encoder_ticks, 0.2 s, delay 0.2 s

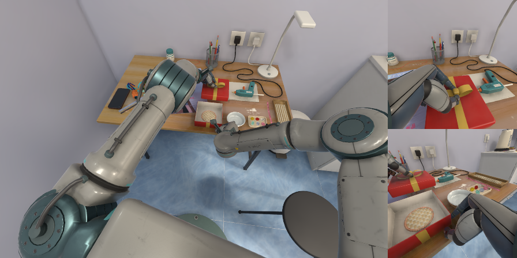R joints 104 1 39 96 16 64 -11, 577 65 14, 38 52 -76, 80 -61 -1, 9, tips 15 28 122, 15 67 123, 6 36 86, -8 31 78, -18 33 70. L joints 106 -10 -26 59 -81 37 125, 771 162 96, 21 -60 -77, -94 -34 0, 0, tips 15 -36 121, 16 -62 122, 7 -32 71, -8 -28 65, -17 -31 56. Torso joints 728. Camera 116 25 653, 53 20 -83, 36 -93 0
3230,2057,2492,3146,2229,2778,1918,9,15,28,122,15,67,123,6,36,86,-8,31,78,-18,33,70,3253,1933,1757,2722,1126,2471,3471,0,15,-36,121,16,-62,122,7,-32,71,-8,-28,65,-17,-31,56,728

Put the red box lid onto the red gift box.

3224,2049,2494,3132,2235,2777,1914,12,13,25,123,15,67,123,7,37,86,-8,31,78,-18,33,70,3460,1932,1882,3062,1309,2475,3151,0,16,-46,118,18,-51,119,7,-32,71,-8,-29,64,-16,-31,57,728
